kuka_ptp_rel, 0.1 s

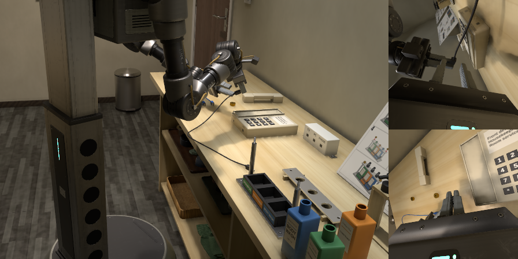R joints 6 2 -7 116 -25 -86 -112, 524 -186 129, 57 6 -82, -45 -81 -37, 5. L joints 43 10 -84 61 -5 35 95, 506 -132 114, 7 -100 -3, 57 7 -82, 34. Torso joints 840. Base. Camera -656 -1218 615, 61 68 -40, 76 -65 5

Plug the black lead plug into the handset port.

R: PTP_REL {A1 -0.06, A2 -0.12, A3 0.21, A4 0.02, A5 -0.05, A6 0.02, A7 -0.17}
R: GRIP(0.0)
L: PTP_REL {A1 -0.25, A2 -1.54, A3 0.11, A4 -1.83, A5 0.50, A6 0.92, A7 -0.65}
